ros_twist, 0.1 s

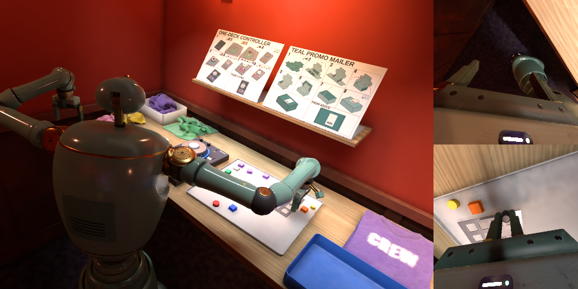R 242 -712 48, 0 -1 -100, -85 53 0, 17. L 366 399 199, 0 1 -100, 0 -100 -1, 110. Base. Camera -717 -453 826, 87 10 -49, 18 -98 11

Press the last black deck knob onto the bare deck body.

right_twist: {linear: {x: 0.149, y: 0.173, z: 0.019}, angular: {x: 0.00, y: 0.00, z: 0.00}}
right_gripper: {position: 0.000}
left_twist: {linear: {x: 0.000, y: 0.000, z: 0.000}, angular: {x: 0.00, y: 0.00, z: 0.00}}
left_gripper: {position: 0.110}
cmd_vel: {linear: {x: 0.000, y: 0.000}, angular: {z: 0.00}}
